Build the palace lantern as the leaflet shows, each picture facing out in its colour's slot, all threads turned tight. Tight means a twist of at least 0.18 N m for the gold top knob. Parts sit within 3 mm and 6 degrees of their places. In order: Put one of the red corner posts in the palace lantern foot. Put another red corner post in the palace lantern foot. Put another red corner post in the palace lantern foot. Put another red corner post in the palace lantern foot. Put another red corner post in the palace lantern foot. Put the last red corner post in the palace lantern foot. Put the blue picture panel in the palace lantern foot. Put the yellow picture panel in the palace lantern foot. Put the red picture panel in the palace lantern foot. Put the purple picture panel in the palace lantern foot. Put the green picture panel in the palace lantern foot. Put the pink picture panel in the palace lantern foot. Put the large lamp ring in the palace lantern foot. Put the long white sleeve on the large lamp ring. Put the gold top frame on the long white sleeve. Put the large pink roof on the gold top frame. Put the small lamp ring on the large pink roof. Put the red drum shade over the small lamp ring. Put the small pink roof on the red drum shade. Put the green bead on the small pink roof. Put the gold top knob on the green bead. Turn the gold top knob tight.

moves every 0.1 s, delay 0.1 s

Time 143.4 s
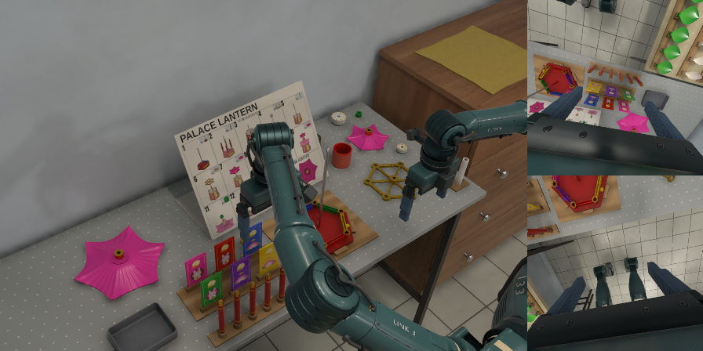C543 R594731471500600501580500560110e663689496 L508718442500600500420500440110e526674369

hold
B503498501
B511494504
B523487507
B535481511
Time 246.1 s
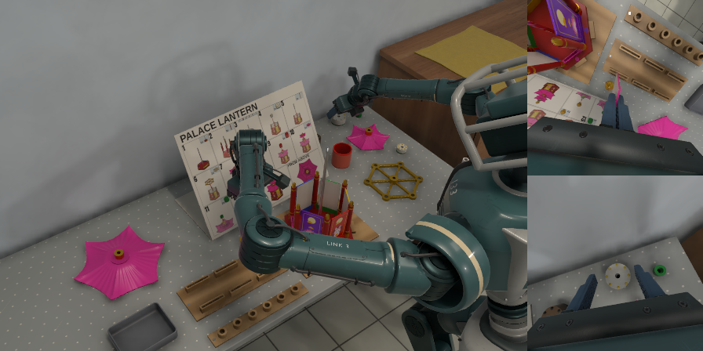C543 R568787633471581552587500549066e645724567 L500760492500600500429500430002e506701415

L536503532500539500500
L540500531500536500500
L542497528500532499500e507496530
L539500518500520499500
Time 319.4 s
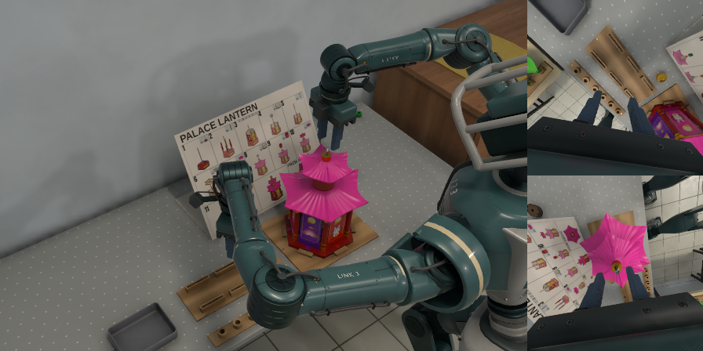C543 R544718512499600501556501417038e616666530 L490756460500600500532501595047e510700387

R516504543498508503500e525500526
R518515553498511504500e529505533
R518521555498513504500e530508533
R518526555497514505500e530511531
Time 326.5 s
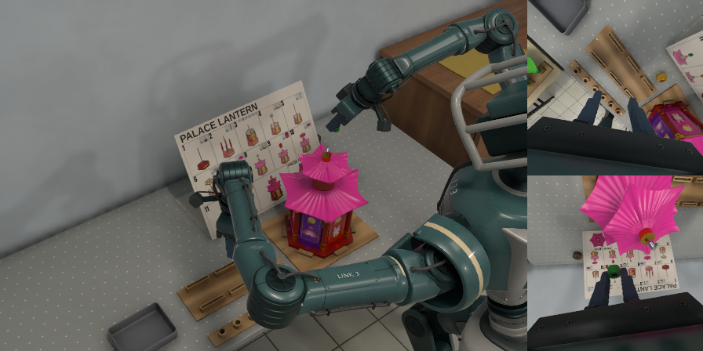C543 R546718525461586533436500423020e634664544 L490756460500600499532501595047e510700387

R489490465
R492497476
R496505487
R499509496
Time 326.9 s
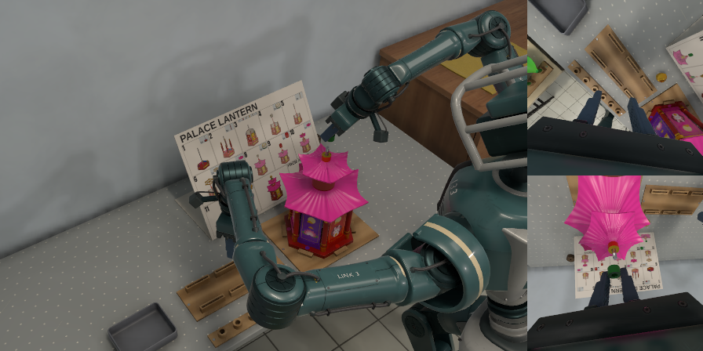C543 R542714512461586533436500423020e626661535 L490756460500600499532501595047e510700387

R500509500
R500506501
hold
hold
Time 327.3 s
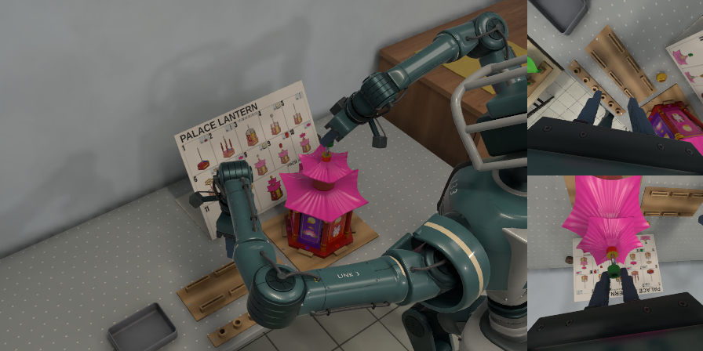C543 R542717511461586532436500423020e625661535 L490756460500600499532501595047e510700387

hold
R498502500
R497504500
R498506500
R499506500
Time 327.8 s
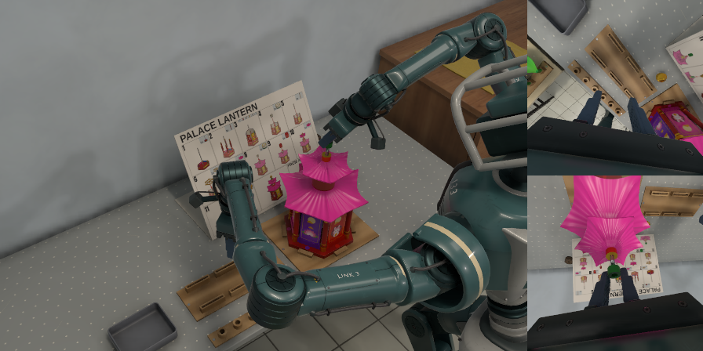C543 R541718511460586533436500423020e624662535 L490756460500600499532501595047e510700387

R500506500
R500506501
hold
R500502500
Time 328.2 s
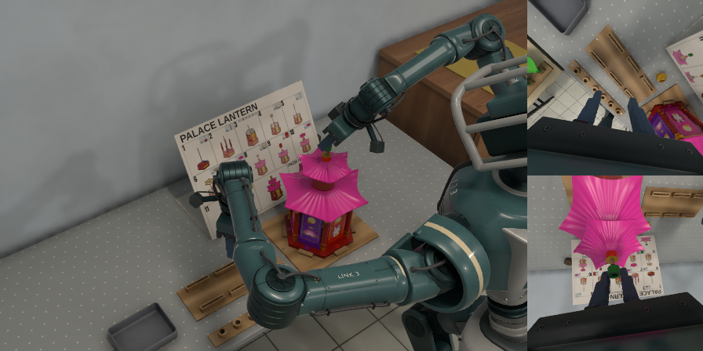C543 R541721511461586532436500423020e624663535 L490756460500600499532501595047e510700387

hold
R500500500
hold
R500504500
R500509500
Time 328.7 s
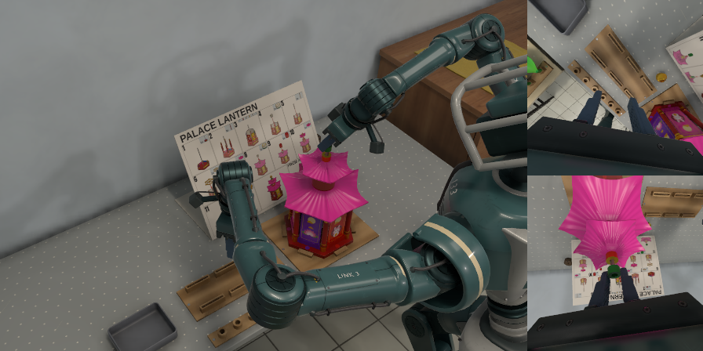C543 R541721511460586532436500423020e624663535 L490756460500600499532501595047e510700387

R500512500
R500510500
R500506500
hold
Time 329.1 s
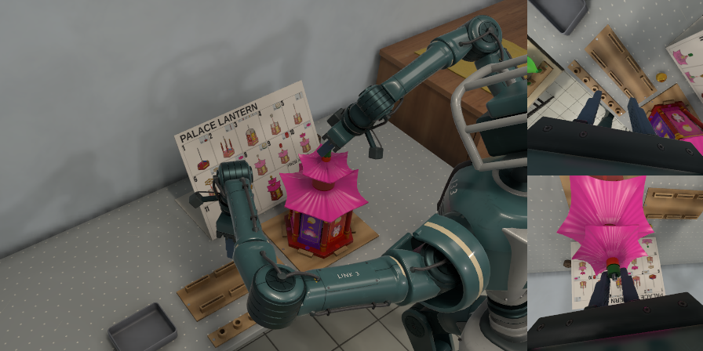C543 R541725512460586532436500423020e623664536 L490756460500600499532501595047e510700387

R500501500
hold
R500501500500500500512
hold
hold
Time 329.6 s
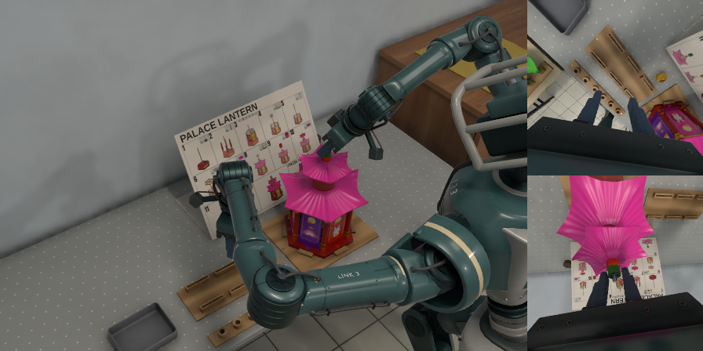C543 R541726511460586532436500423028e623664536 L490756460500600499532501595047e510700387

hold
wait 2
R503494498 L500503504501496500500
R506487495 L501505508501491500500
R510478492 L502508512500483500500
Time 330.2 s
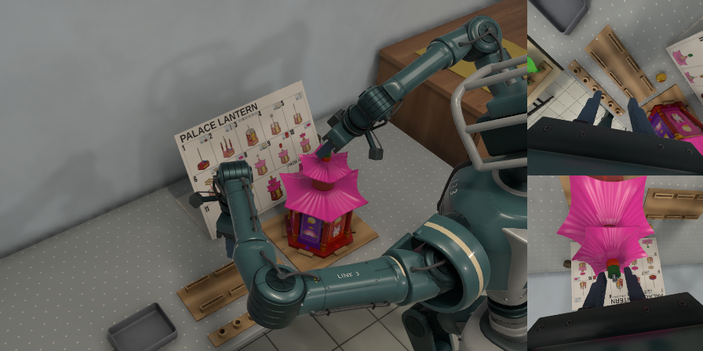C543 R541725511460586532436500423032e623664536 L490756460500600500530500595047e510700387

R513473491500500499500 L502511516500477500500
R519476498499500498500e516487500 L502513518500470500500e496497518
R524484507498500497500 L501513520500464500500e496496518
R533496522495500494500 L502512520500462500500e496497519
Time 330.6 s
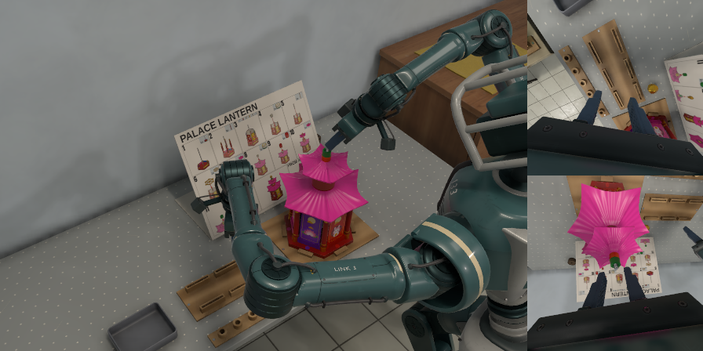C543 R547715508461586532436500423032e628659535 L491761466500600500498500600047e508699393

R539505535493500491500 L502512519500461500500e497498517
R541512546491501489500 L502512517500461500500
R540515550490501488500 L501511517500461500500
R537517553489500486500 L501510517500461500500
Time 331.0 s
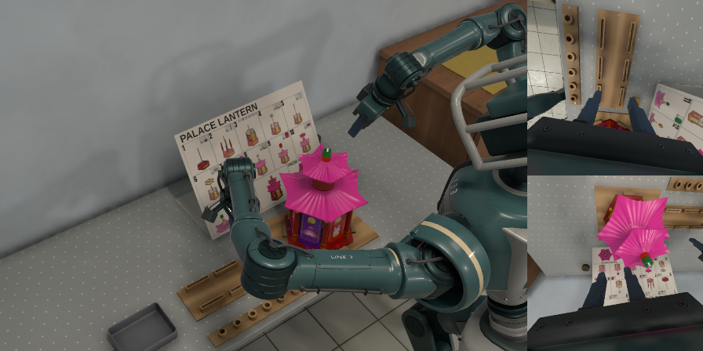C543 R562716522471593524436500423032e642663547 L492766474500600500445500584047e507698401

R536518553489500486500 L502510517501461500500
R536519550490500487500 L502510517501461500500e499498517
R537519545492500489500 L501511516500460500500e500496518
R532515536494500492500 L501510517500461500500
